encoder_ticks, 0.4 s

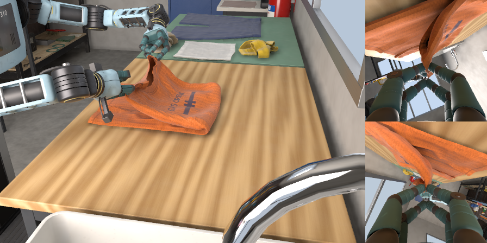R joints 61 51 -55 81 -50 64 -1, 564 -136 971, 15 91 -38, -93 0 -38, 0, tips 19 -8 129, 19 8 128, -19 5 128, -19 -5 128. L joints 62 50 -54 79 -50 66 -2, 569 142 971, 15 -91 -38, 93 0 38, 0, tips 19 9 129, 19 -7 128, -19 -5 128, -19 5 128. Torso joints 604. Base. Camera 903 -972 1335, -18 86 -47, 98 20 -1
2747,2625,1424,2973,1483,2776,2035,0,19,-8,129,19,8,128,-19,5,128,-19,-5,128,2749,2618,1433,2948,1481,2795,2025,0,19,9,129,19,-7,128,-19,-5,128,-19,5,128,604,0,0,2048

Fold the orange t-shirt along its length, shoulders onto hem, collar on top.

2746,2630,1426,2982,1484,2774,2037,0,19,12,117,19,-22,108,-19,-23,107,-19,24,107,2747,2623,1434,2957,1482,2792,2028,0,18,-12,117,19,23,107,-19,25,107,-19,-24,106,604,2,0,2048
